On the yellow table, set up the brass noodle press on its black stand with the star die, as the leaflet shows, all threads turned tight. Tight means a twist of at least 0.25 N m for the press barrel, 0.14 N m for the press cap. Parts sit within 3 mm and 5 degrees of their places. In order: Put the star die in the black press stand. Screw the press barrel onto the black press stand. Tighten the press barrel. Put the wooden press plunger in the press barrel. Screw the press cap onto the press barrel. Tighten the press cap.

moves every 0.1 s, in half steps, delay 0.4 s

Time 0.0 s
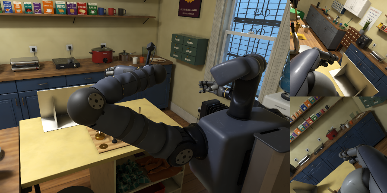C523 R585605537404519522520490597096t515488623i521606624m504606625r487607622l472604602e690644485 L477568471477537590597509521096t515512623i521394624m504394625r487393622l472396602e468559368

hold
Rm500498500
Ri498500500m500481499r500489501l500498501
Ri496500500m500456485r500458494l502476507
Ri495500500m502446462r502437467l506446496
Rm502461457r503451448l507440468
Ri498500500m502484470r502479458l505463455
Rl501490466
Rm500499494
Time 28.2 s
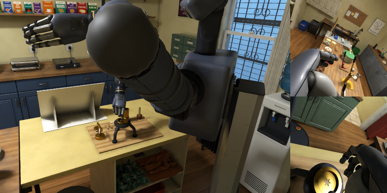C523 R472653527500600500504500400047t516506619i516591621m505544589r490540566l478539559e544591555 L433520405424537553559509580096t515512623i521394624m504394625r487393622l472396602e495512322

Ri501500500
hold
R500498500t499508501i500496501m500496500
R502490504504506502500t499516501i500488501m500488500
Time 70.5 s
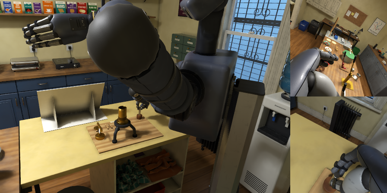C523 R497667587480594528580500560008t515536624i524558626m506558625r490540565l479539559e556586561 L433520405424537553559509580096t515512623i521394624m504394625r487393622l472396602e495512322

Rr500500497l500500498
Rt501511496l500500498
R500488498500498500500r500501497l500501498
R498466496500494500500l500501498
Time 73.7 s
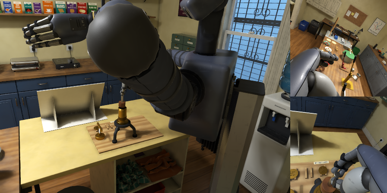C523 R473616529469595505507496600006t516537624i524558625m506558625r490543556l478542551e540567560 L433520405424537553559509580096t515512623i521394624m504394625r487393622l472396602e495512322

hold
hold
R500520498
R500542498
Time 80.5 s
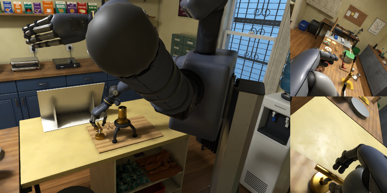C523 R439667522500600500410500457026t515526624i524567625m507567625r490540566l479539560e527579550 L433520405424537553559509580096t515512623i521394624m504394625r487393622l472396602e495512322

Rt500505500i500497500m500496500
Rt500506500i500496500m500495500
Ri500496500m500495500
Rt500505500i500496500m500495500
Rt500504500i500496500m500495500
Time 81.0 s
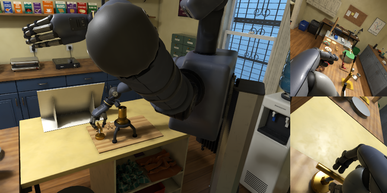C523 R439668522500600500410500457026t515526624i524567625m507567625r490540566l479539560e527580549 L433520405424537553559509580096t515512623i521394624m504394625r487393622l472396602e495512322

Rt500504500i500495500m500495500
Rt499500500i500495500
Ri500495500m500500499
Rt500507498i499498499m499496498
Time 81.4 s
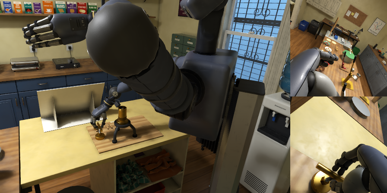C523 R439668522500600500410500457015t515532624i524562625m507561625r490540566l479539560e527580549 L433520405424537553559509580096t515512623i521394624m504394625r487393622l472396602e495512322

Rt502519493i499494497m499491496r500500497l500501498
Rt503528488i498490495m499487494l501500497
Rt504529487i498488495m499486493r500500497l501500497
Rt503527488r500500497l501501497
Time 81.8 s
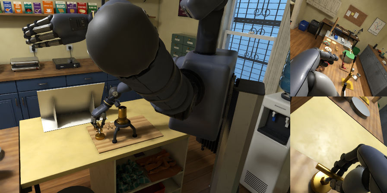C523 R439668522500600500410500457011t515533625i524558626m507558626r490540566l479539560e527580549 L433520405424537553559509580096t515512623i521394624m504394625r487393622l472396602e495512322

Rl501500498
Rr500500497l500500498
Rr500500497l500500498
hold
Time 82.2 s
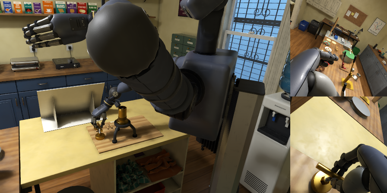C523 R439668522500600500410500457007t515536624i524558625m507558625r490540563l479539557e527580549 L433520405424537553559509580096t515512623i521394624m504394625r487393622l472396602e495512322

R500496500r499501497l500501498
R502478500
R502454500e502464514
R502426498500502500500i497487495r500501499l500501499e508446521
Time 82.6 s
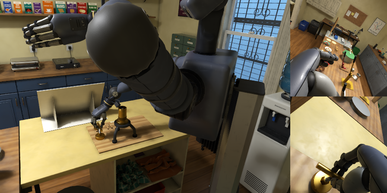C523 R439668522500600500410500457007t515536624i524558625m506558625r491540560l479540554e527580549 L433520405424537553559509580096t515512623i521394624m504394625r487393622l472396602e495512322

R506406499e516434524
R510396501500502500500e518428522
R514394503498504500500r500502499e528432523
R522396504e534438524
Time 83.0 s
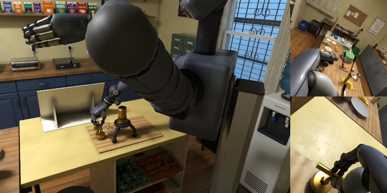C523 R439664522500600500410500457007t515536624i524558625m506558625r490541557l479541552e527576551 L433520405424537553559509580096t515512623i521394624m504394625r487393622l472396602e495512322

R530398505500502498500
R537400508500502500500
R549410509500504500500
R565420513
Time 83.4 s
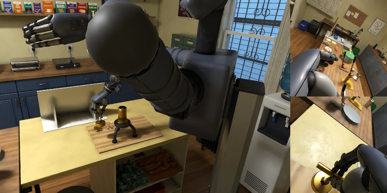C523 R441643522499600500409500459007t515536624i523558625m506558625r490542556l478541551e531562556 L433520405424537553559509580096t515512623i521394624m504394625r487393622l472396602e495512322

R579436516500502498500e580466521
R587464517498502498500
R587488517498502498500
R567508513500502500500
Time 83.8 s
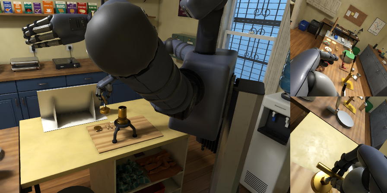C523 R449622524499600500408500461007t515536624i523558625m506558625r490543556l478541551e543550561 L433520405424537553559509580096t515512623i521394624m504394625r487393622l472396602e495511322

R541516508
R518514504
R504504500
R500498498500500498500
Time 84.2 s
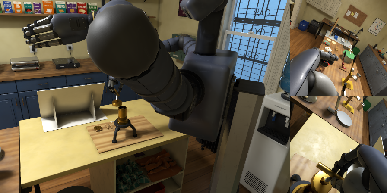C523 R467613528500600500407500463007t515536624i523558625m506558625r490543556l478541551e561547566 L433520405424537553559509580096t515512623i521394624m504394625r487393622l472396602e495512322

R500498498
R500500500
R500510500
R500518500
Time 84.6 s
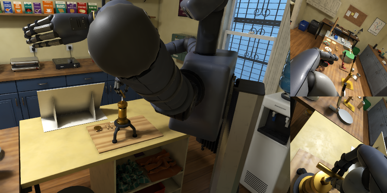C523 R472616529499600500407500463007t515536624i523558625m506558625r490543556l478541551e567549567 L433520405424537553559509580096t515512623i521394624m504394625r487393622l472396602e495512322

R498520498
R498514498
hold
hold
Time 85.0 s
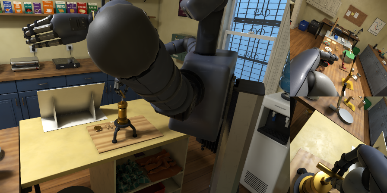C523 R472617529500600500407500463007t515536624i523558625m506558625r490543556l478541551e566549567 L433520405424537553559509580096t515512623i521394624m504394625r487393622l472396602e495512322

hold
hold
hold
hold
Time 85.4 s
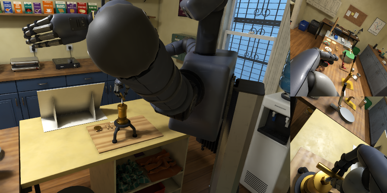C523 R472620529500600500407500463007t515536624i523557625m506557625r490543556l478541551e565550567 L433520405424537553559509580096t515512623i521394624m504394625r487393622l472396602e495512322

R500500500500502500500t501514495i499493497m499493497
R498500500500504500500t500499500i500499500m500499500
R498500500500504500500t500499500i500502500m500501500
R500500498500504500500t500498500i500503500m500503500
R505500494497500506500t500498500i500504500m500504500
R507498491495494512500t500494500i500508500m500508500r500499502l500499501
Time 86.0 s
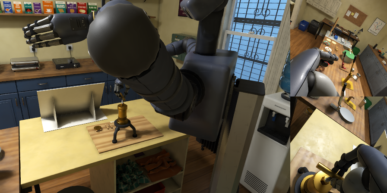C523 R472620529500600500407500464007t515536624i523558625m506557625r490543556l478541551e566550567 L434520405424537553559509580096t515512623i521394624m504394625r487393622l472396602e495512322

R508498483494494517500t500485500i500516501m500516500r500496503l500499504
R511496477491498523500t500483500i500517500m500518500r500499505l500499503
R511494473489500529500r500499503l501499505
R509494473489500529500r500500502l501499504
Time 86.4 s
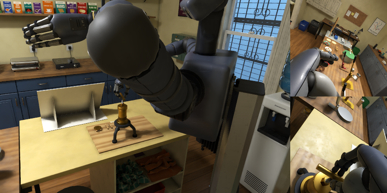C523 R472620528498600500406498466014t515532624i523560625m506560625r490543556l478541551e566550567 L433520405424537553559509580096t515512623i521394624m504394625r487393622l472396602e495512322

R509496477491500525500r500501504l501499504
R504496480492500519500r500500504l500500502
R488496483r500500502
R470498483498502504500r500500502l500500501e468502503
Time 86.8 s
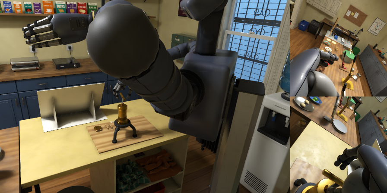C523 R473619524482598493409481464049t515515625i523578625m506579625r490541561l478540555e574554567 L433520405424537553559509580096t515512623i521394624m504394625r487393622l472396602e495512322

R457500485r500499501e453500503
R450498493500502500500r500499501e450502501
R445498506
R445498522500504500500
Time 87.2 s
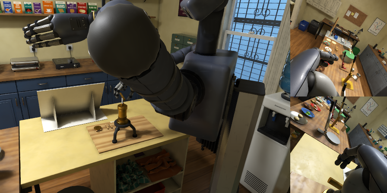C523 R473618519468594488413466465052t515513624i523580625m506580625r490541564l479539559e578558567 L434520405424537553559509580096t515512623i521394624m504394625r487393622l472396602e495512322

R455500543t500502500
R471502561500504500500
R496498572t499502500e510476499
R523498567502504500500
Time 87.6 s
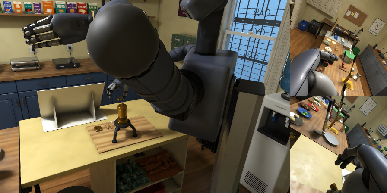C523 R463618517468594488412466467053t515512624i523580625m506580625r490540566l479539560e567558567 L433520405424537553559509580096t515512623i521394624m504394625r487393622l472396602e495512322

R549500551
R565502529500504500500t498499500
R568502499
R563500473500502500500t499497500e563516497 Le500498500
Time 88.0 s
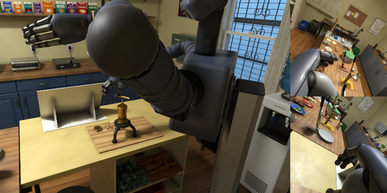C523 R456618529468594488411466469051t516514625i523580625m506580625r490540566l479539560e564553567 L433520405424537553559509580096t515512623i521394624m504394625r487393622l472396602e495512322

R544502448500504500500
R523502434t501497500
R493500431500504500500
R466500440500504500500t502498500
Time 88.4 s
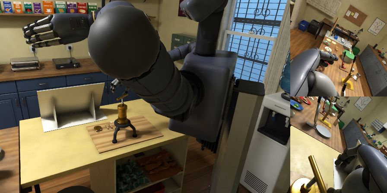C523 R469618536467594490410466472050t514516624i523580625m506580625r490540566l479539560e578555567 L434520405424537553559509580096t515512623i521394624m504394625r487393622l472396602e495512322

R444500458500504500500
R434500481500504500500t502500500
R433500509t502502500
R442500536500504500500t501503500
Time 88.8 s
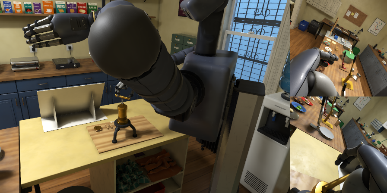C523 R474618524467594491410466474053t513512624i523580625m506580625r490540566l479539560e581559567 L434520405424537553559509580096t515512623i521394624m504394625r487393622l472396602e495512322

R462498558t500504500
R487500569500504502500
R515500568500504502500t498503500e528474503 Le500498500
R540500559500504500500
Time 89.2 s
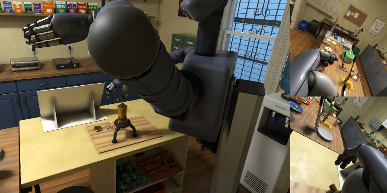C523 R461618519467594492409466476055t516510624i523580625m506580625r490540566l479539560e567562567 L433520405424537553559509580096t515512623i521394624m504394625r487393622l472396602e495512322

R558500538500504500500t497500499
R567502511500504500500
R566502483t498497500
R555502458500502500500t499496500
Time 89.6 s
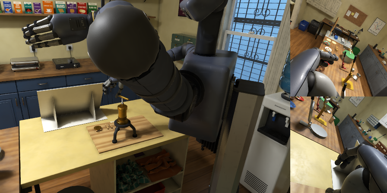C523 R457618532467594493408466479051t517515624i523580625m506580625r490540566l479539560e567557567 L433520405424537553559509580096t515512623i521394624m504394625r487393622l472396602e495512322

R531502439500504498500
R505502432500504498500t501497500
R477500437500504500500t502498501
R453500449
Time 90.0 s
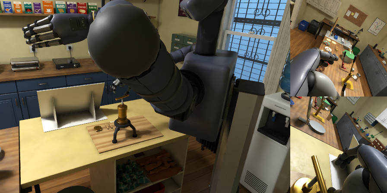C523 R470618535466594494408466481049t514516624i523580625m506580625r490540566l479539560e581558567 L433520405424537553559509580096t515512623i521394624m504394625r487393622l472396602e495512322

R437500471498504500500
R432500497t502502500e432502499
R439498526500504502500e448490496
R452500549t501503500
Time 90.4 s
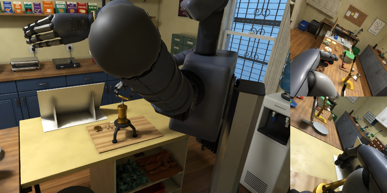C523 R472619521466594495407466484054t513511624i523580625m506580625r490540566l479539560e575563567 L434520405424537553559509580096t515512623i521394624m504394625r487393622l472396602e495512322

R477500564500504500500t500503500
R503500569500504500500t499503500
R529500563502504500500
R551500550502504500500t498501500
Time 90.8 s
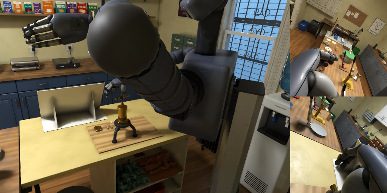C523 R459619521466594495407466487055t516511625i523580625m506580625r490540566l479539560e565563567 L433520405424537553559509580096t515512623i521394624m504394625r487393622l472396602e495512322

R566500523500504500500
R571502496t498499500
R558502470500502500500t498497500
R541500456500504500500
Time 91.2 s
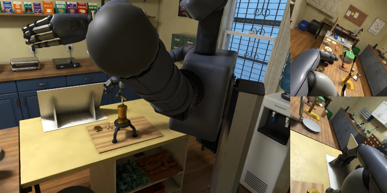C523 R458619534466594496407466489050t517515625i523580625m506580625r490540566l479539560e569559567 L433520405424537553559509580096t515512623i521394624m504394625r487393622l472396602e495512322

R521500454t500497500
R506500458500502500500t501497500
R499502468
R498500480t502498500
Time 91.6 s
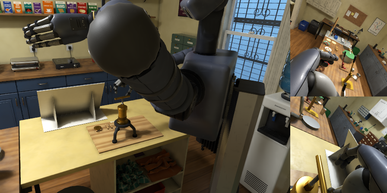C523 R472619535466594497406466491050t514516624i523580625m506580625r490540566l479539560e583560567 L434520405424537553559509580096t515512623i521394624m504394625r487393622l472396602e495512322

R497500490t502499500
Rt502500500
Rt502501500
hold
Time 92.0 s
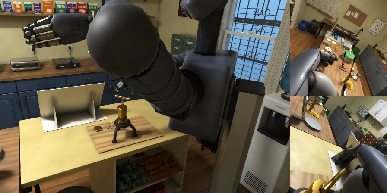C523 R475619527466594498406466493053t513512624i523580625m506580625r490540566l479539560e583563567 L433520405424537553559509580096t515512623i521394624m504394625r487393622l472396602e495512322

R500500500500502498500t502502500
R496504502499504488500
R492508503501504476500e455478503
R490512503501506470500
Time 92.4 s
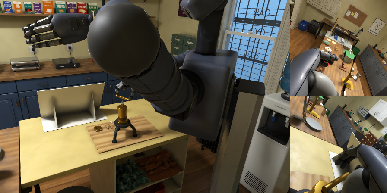C523 R475619525466594498406466493054t514512624i523580625m506580625r490540566l479539560e582563567 L433520405424537553559509580096t515512623i521394624m504394625r487393622l472396602e495512322

R488512503501506468500t501502500
R490512503501506468500
R492508503501508470500
R496504504500518482500
